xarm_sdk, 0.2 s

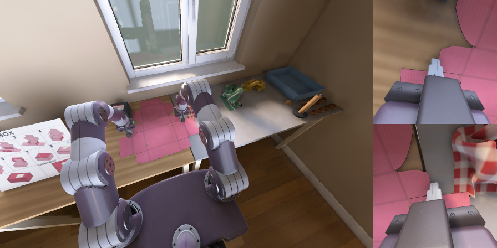R 577 -181 795, 22 -1 -97, 0 -100 1, 0. L 575 181 795, 21 1 -98, 1 -100 -1, 0. Base. Camera 13 -25 1514, 55 -19 -81, -33 -94 0
right.set_servo_cartesian([576.8, -180.6, 794.8, 179.2, -12.8, 0.0])
right.set_gripper_position(0)
left.set_servo_cartesian([574.6, 181.1, 794.7, -179.5, -12.0, 0.2])
left.set_gripper_position(0)
base.move(0.0, 0.0, 0.0)

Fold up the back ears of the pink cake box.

right.set_servo_cartesian([559.3, -177.3, 792.6, 179.8, -12.6, -0.1])
left.set_servo_cartesian([557.3, 179.3, 792.4, -180.1, -11.6, 0.3])
base.move(0.2, -0.2, 0.0)
